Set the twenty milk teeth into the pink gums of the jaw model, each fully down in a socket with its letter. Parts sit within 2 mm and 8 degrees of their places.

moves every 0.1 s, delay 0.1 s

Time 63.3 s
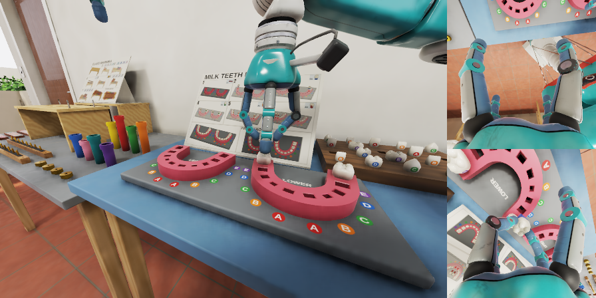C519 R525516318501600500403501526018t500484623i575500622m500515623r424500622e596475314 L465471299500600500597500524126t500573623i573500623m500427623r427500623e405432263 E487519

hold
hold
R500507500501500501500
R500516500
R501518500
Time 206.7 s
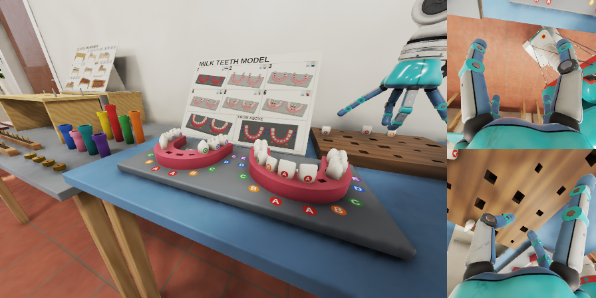C523 R609520341500600500449500414033t500477623i593500612m500524624r404500608e635437280 L448470286500600500587500549126t500573623i573500623m500427623r427500623e399430235 E471523

R544500528500494499500
R542503531500494500500
R540506533501495500500
R534508531501495499500
R527509527500495499500
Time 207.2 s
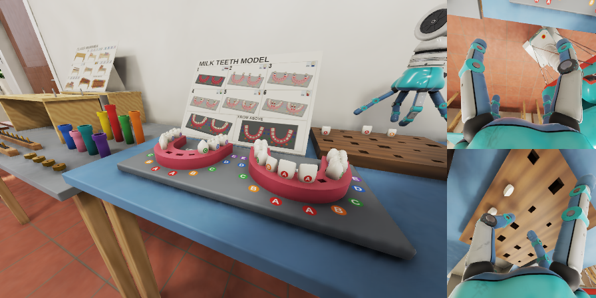C523 R631523358501600500458500409033t500477623i593500612m500524624r404500608e635445290 L448470286500600500587500549126t500573623i573500623m500427623r427500623e399430235 E471523

R519507520500496499500
R511505512
R505502505501499500500
hold
hold
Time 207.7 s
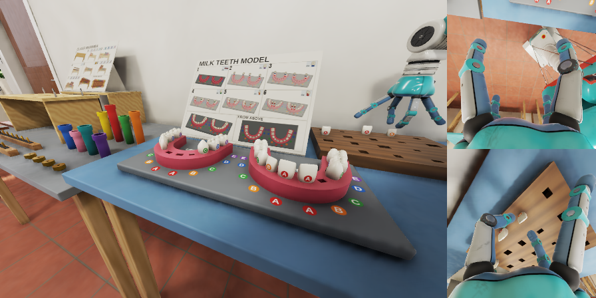C523 R637526365501600500462500407033t500477623i593500612m500524624r404500608e634451296 L448470286500600500587500549126t500573623i573500623m500427623r427500623e399430235 E471523

hold
hold
R500506499500500499500t500505500m500494500
R501513498
R500514498499500500500t500505500m500494500
R500511499t500505500m500493499
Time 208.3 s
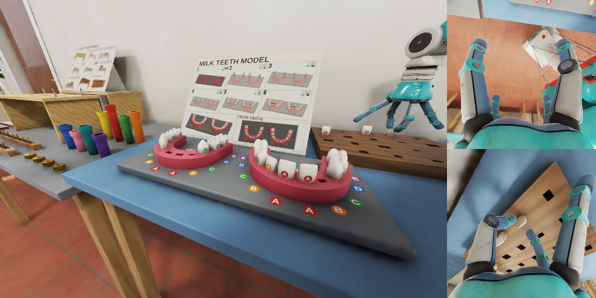C523 R637530364501600499462500407023t500482623i593500612m500519624r404500608e634452296 L448470286500600500587500549126t500573623i573500623m500427623r427500623e399430235 E471523

R500507500t500505500m500494499
R501503500t500505500m500494500
Rt500505500m500495500
R500499499t500505500m500495500
Rt500505500m500494500
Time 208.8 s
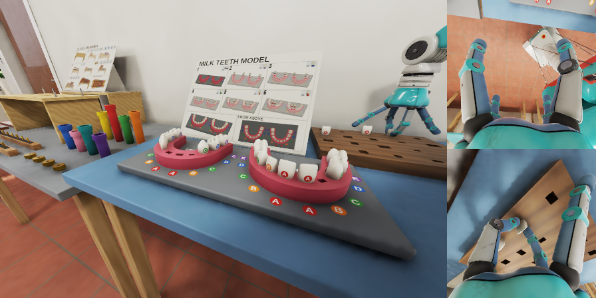C523 R637533364501600499462500407011t500488624i593500612m500512624r404500608e634453297 L448470286500600500587500549126t500573623i573500623m500427623r427500623e399430235 E471523

Rt500503498m500495497r500500501
Rt500506495i502500499m500489493r503500503
Rt500510493i498500501m500484489r505500504
R500495500i496500503m500485491r507500506
R500491499i495500504m500486492r507500505
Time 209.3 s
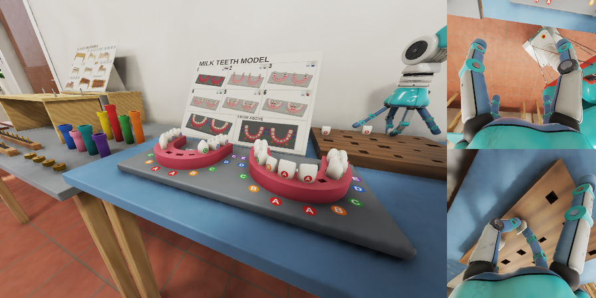C523 R637532364501600499462500407007t500489623i591500613m500510623r409500613e634453297 L448470286500600500587500549126t500573623i573500623m500427623r427500623e399430235 E471523

R501485499i494500504r505500503
R500481499i494500504
R495479497500499500500
R489479493500497500500i494500503r499500499
R481479489500495500500
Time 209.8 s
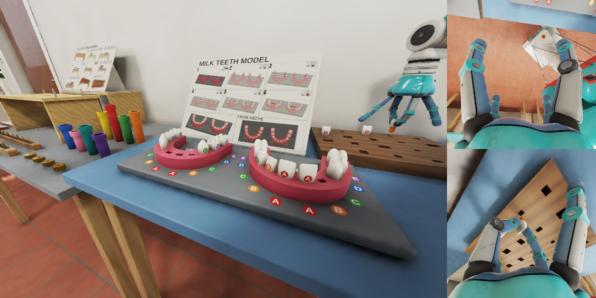C523 R635523363502600499464500407007t500489623i584500618m500510623r418500620e635449294 L448470286500600500587500549126t500573623i573500623m500427623r427500623e399430235 E471523

R473481485500494500500i494500503
R463485481500494500500i494500503m500487493
R455488478500495500500
R451490477500495501500
R451493478500494501500e502499496
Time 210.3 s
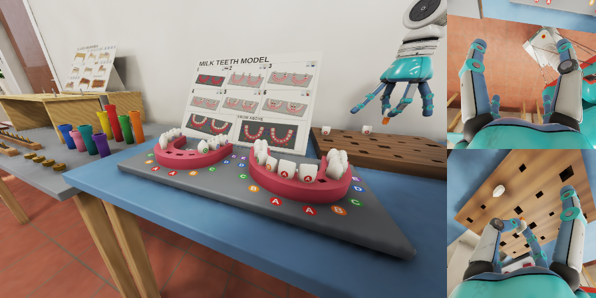C523 R616516354502600500473500404007t500489623i576500621m500510623r420500620e635443288 L448470286500600500587500549126t500573623i573500623m500427623r427500623e399430235 E471523

R451497480499494500500
R449498481499495500500
R449499481500495501500
R449499483500494501500
R449499484500494500500
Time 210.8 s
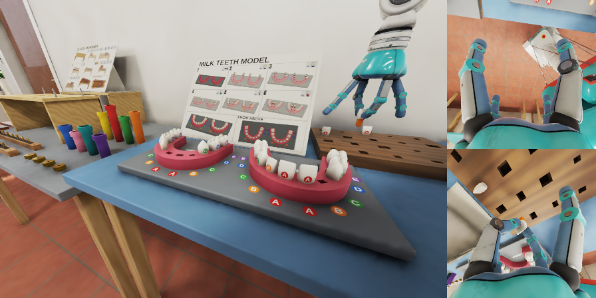C523 R585515342502600500485500401007t500489623i576500622m500510623r420500620e634446292 L448471286500600500587500549126t500573623i573500623m500427623r427500623e399431235 E471523

R448499485500494501500
R448498485499495501500
R448498486499495500500
R448499487500494500500
R448499488500494501500
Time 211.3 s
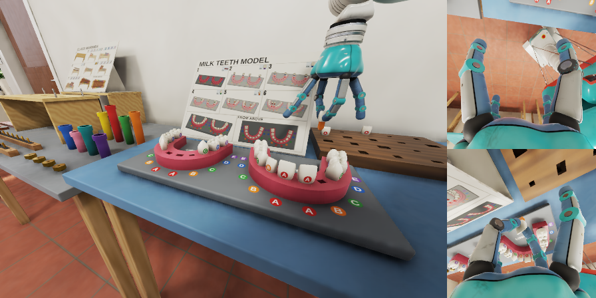C523 R556515334502600500496500400007t500489623i576500622m500510623r420500620e624459312 L448471286500600500587500549126t500573623i573500623m500427623r427500623e399431235 E471523

R448499488500495501500
R447499488500495500500
R447499489500494500500e448515532
R448498489500494501500
R448498489500494501500
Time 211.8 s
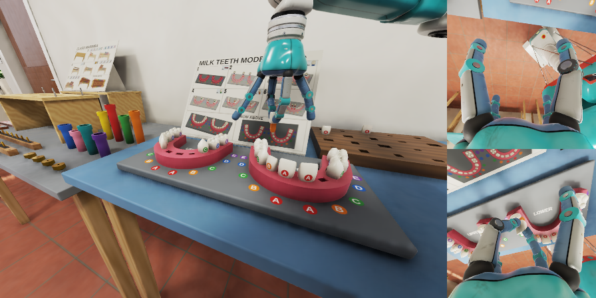C523 R530514329501600500505500400007t500489623i576500622m500510623r420500620e604467328 L448470286500600500587500550126t500573623i573500623m500427623r427500623e399430235 E471523

R448498489500494500500
R447499490500495500500
R448499490500495501500
R454499491500494501500
R462500492500494501500
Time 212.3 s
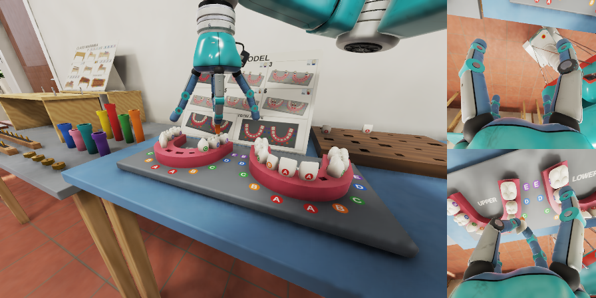C523 R501514323501600500516500401007t500489623i576500622m500510623r420500620e573472335 L448469286500600500587500549126t500573623i573500623m500427623r427500623e399430235 E471523

R473500494501496501500
R484500496501497500500
R493499498
R499499499
hold
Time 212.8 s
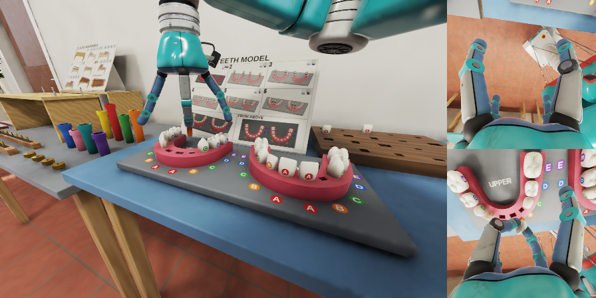C523 R490515321501600501522501402007t500489623i576500622m500510623r420500620e559472335 L448469286500600500587500549126t500573623i573500623m500427623r427500623e399430235 E471523

hold
hold
R500507499500499501500
R501516499
R501518500
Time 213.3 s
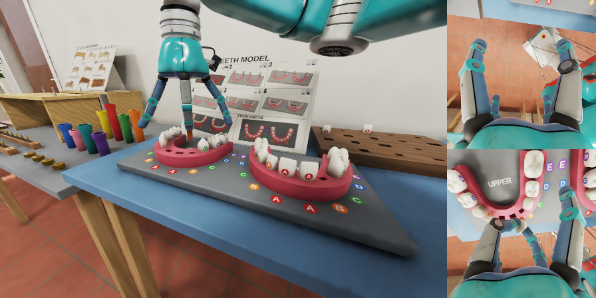C523 R490518321500600501523501403007t500489623i576500622m500510623r420500620e560475335 L448469286500600500587500549126t500573623i573500623m500427623r427500623e399430235 E471523

R501515500
R500512499
R500510499
R501510499
R501509499
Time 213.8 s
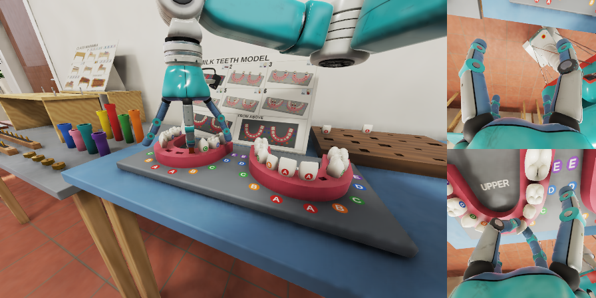C523 R490525321500600501523501403007t500489623i576500622m500510623r420500620e560478335 L448469286500600500587500549126t500573623i573500623m500427623r427500623e399430235 E471523

R500507499
R500505499
hold
hold
R501499500t500508496m500490495r496500498
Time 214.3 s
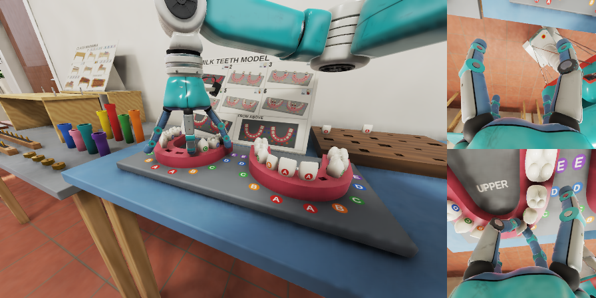C523 R490529321500600501523501403007t500489623i576500622m500510623r420500620e561480335 L448469286500600500587500549126t500573623i573500623m500427623r427500623e399430235 E471523

Rt500503499m500496499r499500499
Rt500499500m500501500r501500500
R501498499t500498500m500502500r501500501
R501497499t500497500m500503500r503500502
R500493500t500496500m500504500r502500501
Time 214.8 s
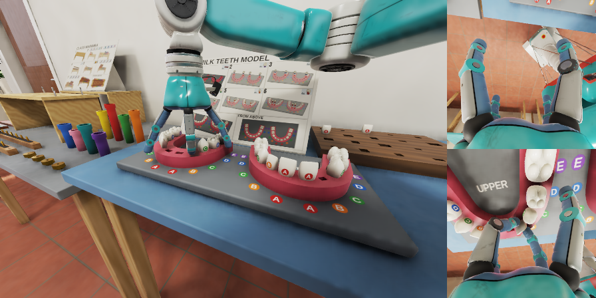C523 R490528321500600501523501403011t500487623i576500622m500512623r419500620e561480335 L448469286500600500587500549126t500573623i573500623m500427623r427500623e399430235 E471523

R500486500t500489500i510500495m500512500r493500495
R501481499i514500492r489500492
R506482499500502500500t500493500i516500490r490500493
R512485501500503500500r489500492
R521490502500504500500i508500494r492500494
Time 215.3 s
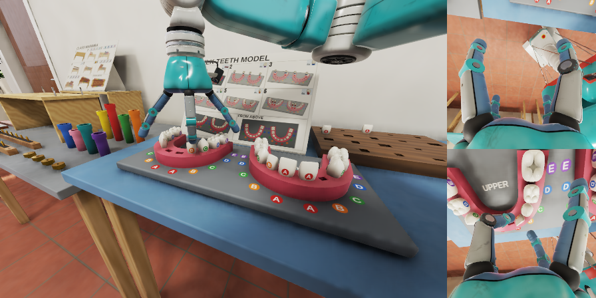C523 R492521322500600501521501402033t500476623i589500614m500523623r412500615e561477335 L448469286501600500587500549126t500573623i573500623m500427623r427500623e399430235 E471523

R530495503500506500500i505500496r494500495
R540498503500506500500
R548499503500505500500i502500498r499500499
R551498504500506500500r497500497
R552498504499506499500r497500497
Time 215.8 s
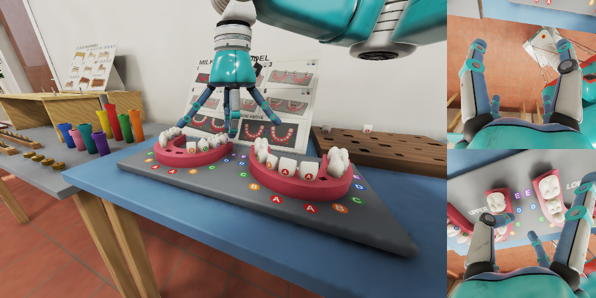C523 R512519324500600501511501401034t500476623i595500609m500524623r407500611e580475335 L448469286501600500587500549126t500573623i573500623m500427623r427500623e399430235 E471523

R552499504499505499500i502500498r497500497e552489483
R552499504500505500500r497500497e554484477
R552499504500506500500
R551499505500506499500
R551499506500505499500
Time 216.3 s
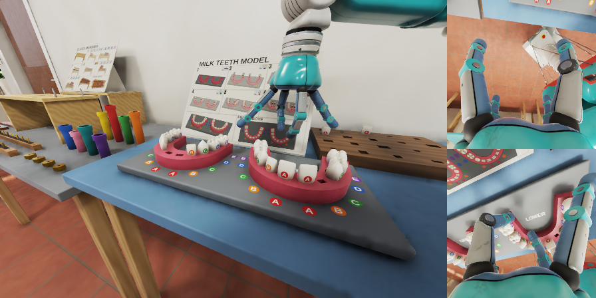C523 R541521327500600500500500400034t500476623i595500610m500524623r406500611e610469324 L448470286500600500587500549126t500573623i573500623m500427623r427500623e399430235 E471523

R551498508500505500500
R551499508500506500500
R550499510500506500500
R550499513500506499500
R549499516500506499500
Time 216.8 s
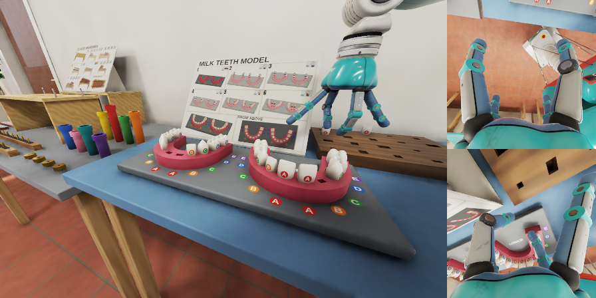C523 R569521332500600500489500401034t500476623i595500610m500524623r406500611e631454302 L448470286500600500587500549126t500573623i573500623m500427623r427500623e399430235 E471523

R548498518500505500500e507482472
R548498520500505500500
R546498523501506500500
R545499526501506499500
R542500528500506499500
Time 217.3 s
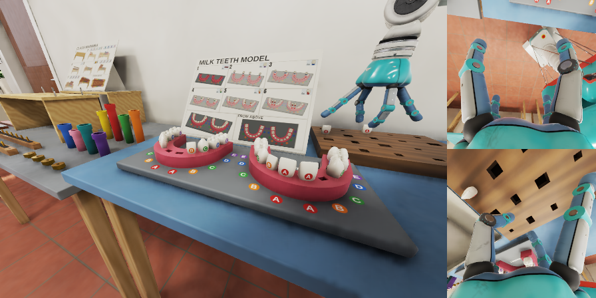C523 R595519343501600500478500402034t500476623i595500610m500524623r406500611e635443288 L448469286501600500587500549126t500573623i573500623m500427623r427500623e399430235 E471523

R540500531500506500500
R538503534500505500500
R535506535500505499500
R530508533500506499500
R524508529501506500500
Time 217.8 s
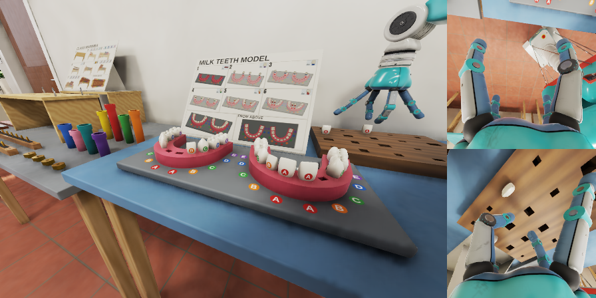C523 R616522362501600499468499405035t500476623i595500610m500524623r406500611e634448294 L448469286500600500587500549126t500573623i573500623m500427623r427500623e399430235 E471523

R516507521501505500500
R509505513500503499500
R504502506
hold
hold
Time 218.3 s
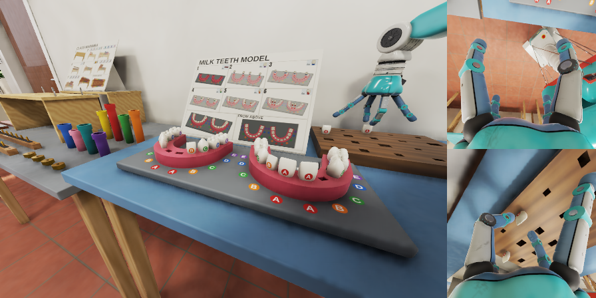C523 R623525370502600499462499407035t500476623i595500610m500524623r406500611e632455301 L448469286500600500587500549126t500573623i573500623m500427623r427500623e399430235 E471523

hold
hold
R501505499501501500500t500505500i502500498m500495500r497500497
R502512499
R501513499t500505500m500495500
R500511500500500501500t500505500m500495500
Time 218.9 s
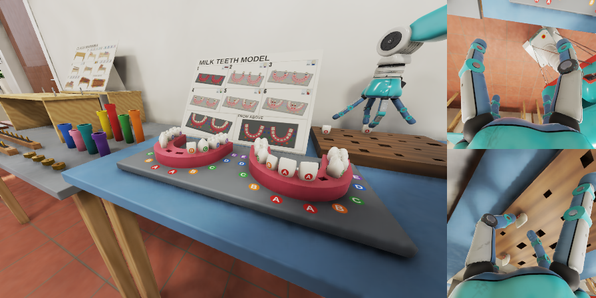C523 R623528370502600500461500408028t500479623i595500610m500522623r407500611e632456301 L448469286500600500587500549126t500573623i573500623m500427623r427500623e399430235 E471523

R500507500t500505500i502500498m500495500r497500497
R501503499t500505500m500495500
R501501499t500505500m500494500
Rt500505500m500494500
Rt500505500m500494500
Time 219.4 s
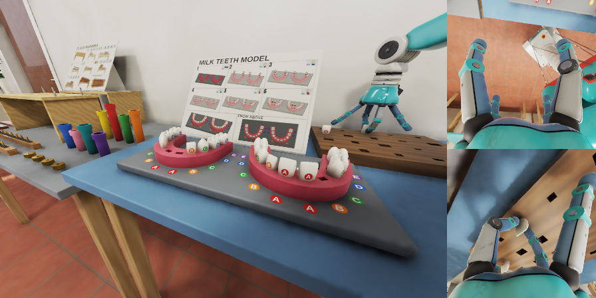C523 R623532370501600500461500408015t500486623i594500610m500515624r407500611e632457302 L448469286500600500587500549126t500573623i573500623m500427623r427500623e399430235 E471523

Rt500501500m500498499
Rt500504497i501500499m500492495r497500498
R500498499t500508495i499500501m500487492r501500500
R500495499t500511494i496500503m500484491r503500503
R500490499i494500504m500486492r505500504
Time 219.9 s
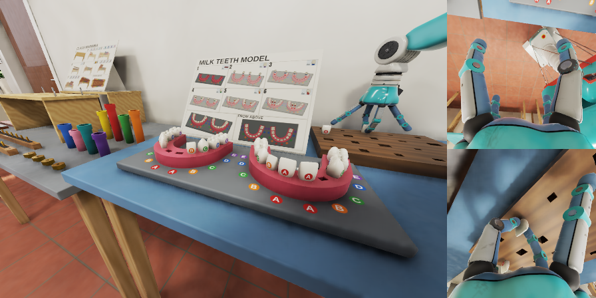C523 R623532370501600500461500408010t500488623i594500611m500512623r406500611e632457302 L448469286500600500587500549126t500573623i573500623m500427623r427500623e399430235 E471523

R500485499i494500505r505500504
R500482499i494500504r505500504
R497479495500499500500i494500504r506500504
R494478489
R489479480500498500500i495500503
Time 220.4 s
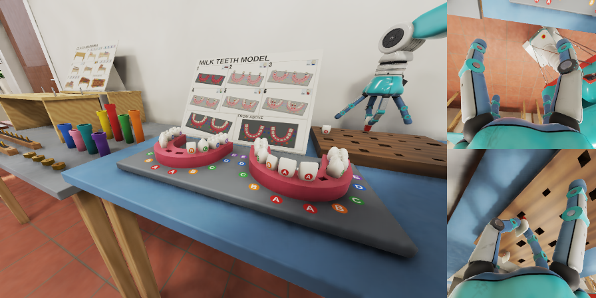C523 R622524369501600500462500408009t500489623i585500617m500512623r413500616e633454300 L448469286500600500587500549126t500573623i573500623m500427623r427500623e399430235 E471523

R483481473i495500502r503500502
R476484466500498500500i496500502r503500502
R469488461500498500500i497500502
R463492460500498500500t500510494i496500502r501500501
R460494463499498501500
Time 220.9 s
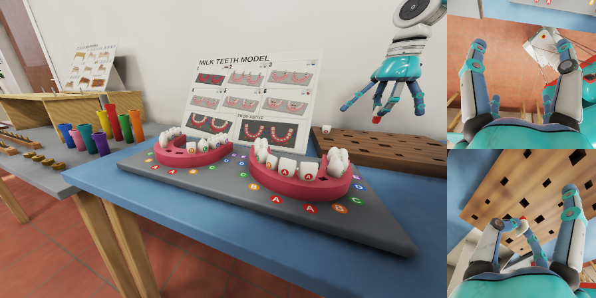C523 R611515354502600500465501406009t500489623i579500620m500512623r418500620e635443288 L448469286500600500587500549126t500573623i573500623m500427623r427500623e399430235 E471523

R457496467499498501500i499500500r499500499e501498494
R454498471500498500500i499500500r497500498
R451499476500498500500
R450499480499498501500
R449499484499498501500
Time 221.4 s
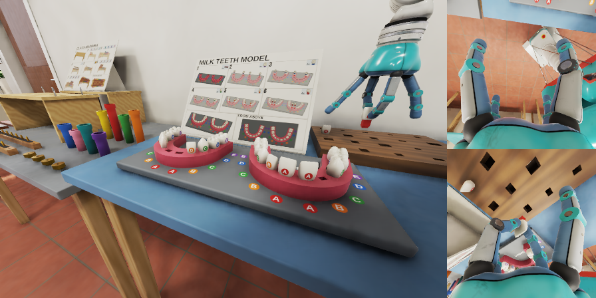C523 R586514337502600501469501405008t500489622i576500622m500511623r418500620e635441287 L448469286500600500587500549126t500573623i573500623m500427623r427500623e399430235 E471523

R448499487500498500500
R447499489500498500500
R446498492499498501500
R446498494499498501500e462533549
R446499495500498500500
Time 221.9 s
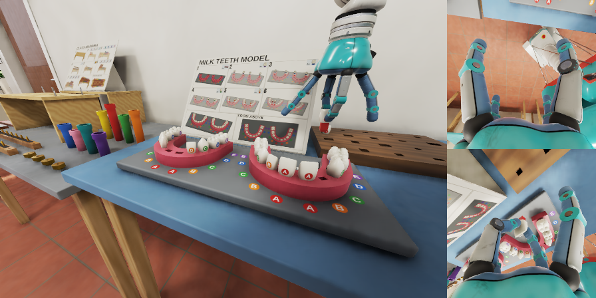C523 R557514330501600500473500404008t500489622i575500622m500511623r417500619e626459310 L448469286500600500587500549126t500573623i573500623m500427623r427500623e399430235 E471523

R446499496500498500500
R446499496500498501500
R446498496500498501500
R446498496500498500500
R446499496500498500500
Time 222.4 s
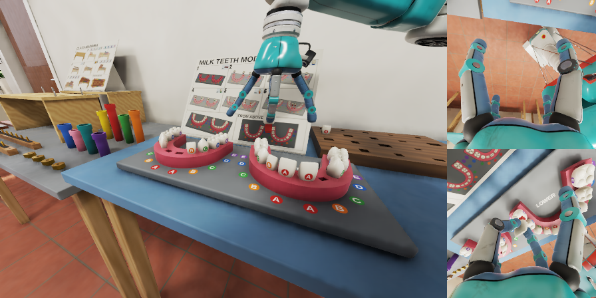C523 R524514327501600500477500403008t500489622i575500622m500511623r417500619e591472333 L448469286500600500587500549126t500573623i573500623m500427623r427500623e399430235 E471523

R447499495500498501500
R447498493500498501500
R448498490500497501500
R454499489
R462500490501498500500
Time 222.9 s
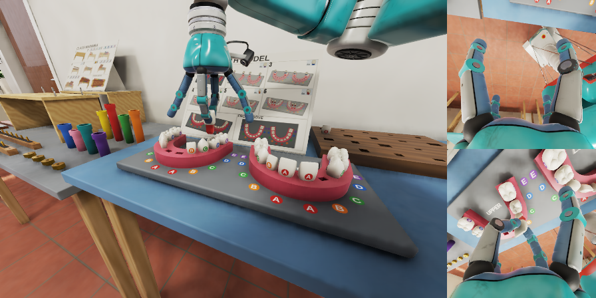C523 R497514324501600500481500402008t500489622i575500622m500511623r417500619e566474335 L448469286500600500587500549126t500573623i573500623m500427623r427500623e399430235 E471523

R473500492
R484500494500499501500
R494500497500499501500
R499499499
hold
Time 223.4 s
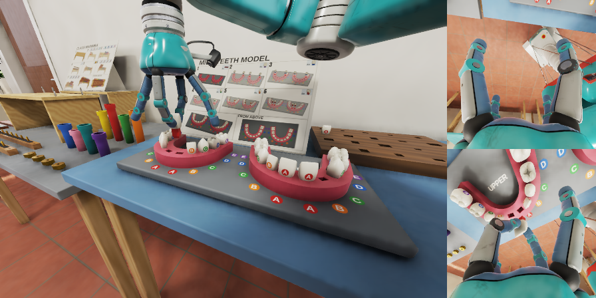C523 R484515321501600500483500401008t500489622i575500622m500511623r417500619e553475334 L448469286500600500587500549126t500573623i573500623m500427623r427500623e399430235 E471523

hold
hold
R501507500500500502500
R502514501501500504500
R502516501
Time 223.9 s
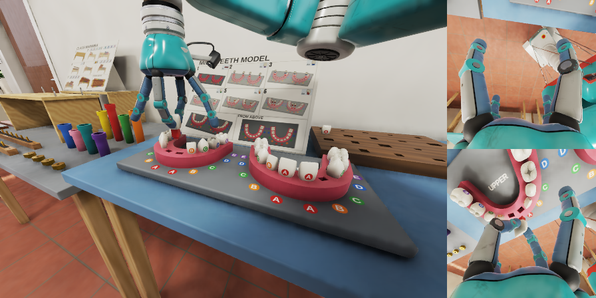C523 R484517321498600500483500401008t500489622i575500622m500511623r417500619e555477334 L448469286500600500587500549126t500573623i573500623m500427623r427500623e399430235 E471523

R501515500500500501500
R500513499
R500511499e502503500
R500509499
R501508500
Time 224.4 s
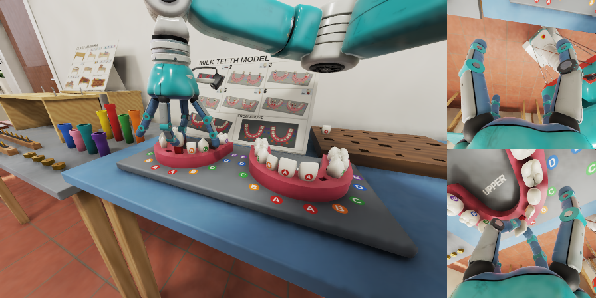C523 R484525321497600501483500401008t500489622i575500622m500511623r417500619e556480334 L448469286500600500587500549126t500573623i573500623m500427623r427500623e399430235 E471523

R501507499
R500505500
hold
hold
hold
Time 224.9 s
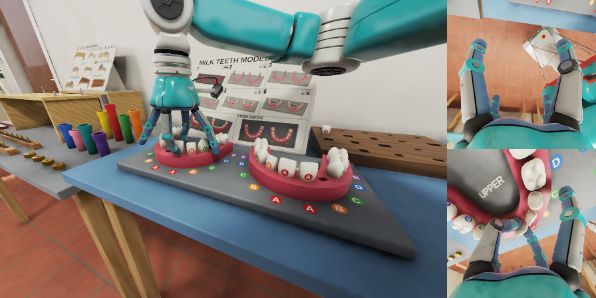C523 R484528322497600501483500401008t500490622i575500622m500511623r417500619e556482334 L448470286500600500587500549126t500573623i573500623m500427623r427500623e399430235 E471523

R500499499t500507496m500490495r499500499
Rt500502499m500496499
Rt500499500m500501500r499500500
R500498500t500498500m500502500
R500496500t500497500m500503500
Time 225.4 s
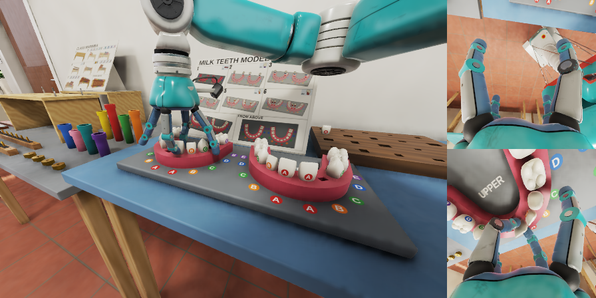C523 R484528321497600501483500401010t500488623i575500622m500512623r419500620e556482334 L448470286500600500587500549126t500573623i573500623m500427623r427500623e399430235 E471523

R500493499t500496500m500504500
R501487499t500490500i510500495m500510500r493500495
R502481499t500491500i514500492r491500494
R506481499500501500500t500493500i515500491r492500494
R512485500i511500492m500504500r493500494
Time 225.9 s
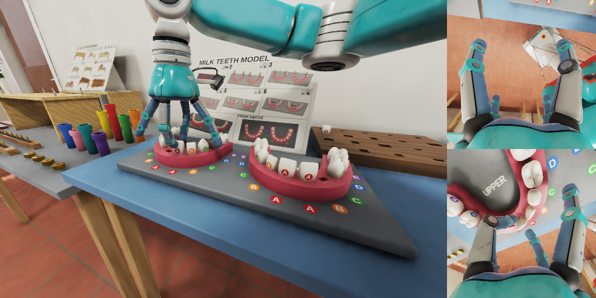C523 R484522322497600501483500401029t500478623i585500617m500521623r411500614e557478334 L448470286500600500587500549126t500573623i573500623m500427623r427500623e399430235 E471523

R522491500500502500500i509500493r497500497
R531495501500502501500r494500495
R541498501500502501500
R550499501500502500500
R553499502500502500500
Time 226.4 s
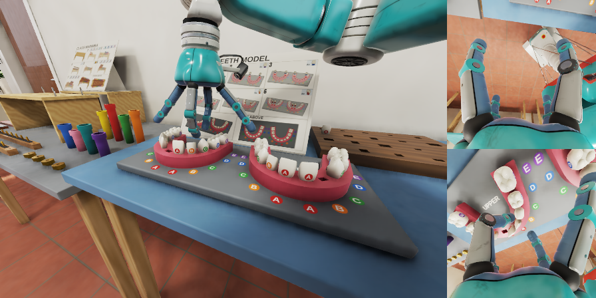C523 R498519322495600501480500402034t500476623i595500609m500524623r406500611e570477335 L448470286501600500587500549126t500573623i573500623m500427623r427500623e399430235 E471523

R553499502500502500500
R553499501500502500500
R554498502500502500500
R554498503500502499500
R553499503500502500500
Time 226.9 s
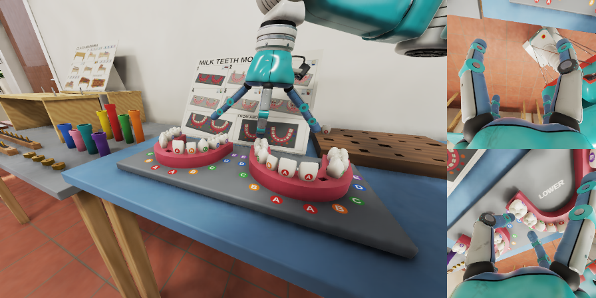C523 R528519324495600501476500403034t500476623i596500609m500524623r404500608e602474329 L448470286501600500587500549126t500573623i573500623m500427623r427500623e399430235 E471523

R552499503500502500500
R553499504500502500500
R553499505500502500500
R553499506501502500500
R552499508501502500500
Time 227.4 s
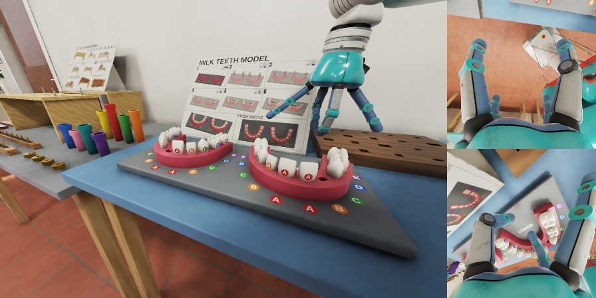C523 R557520326495600501472500404034t500476623i596500609m500524623r404500608e629458306 L448469286501600500587500549126t500573623i573500623m500427623r427500623e399430235 E471523

R552498510500502500500e509461455
R552498513500502500500e505471462
R551499516501502500500
R548499522500502500500
R541499529500502500500
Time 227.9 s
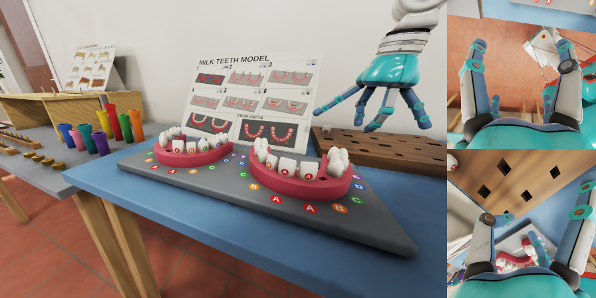C523 R586519333494600502468500405034t500476623i596500609m500524623r404500608e635438283 L448469286500600500587500549126t500573623i573500623m500427623r427500623e399430235 E471523

R527499540
R512500546500502500500
R498503544
R488507538501502500500
R483508531501503500500
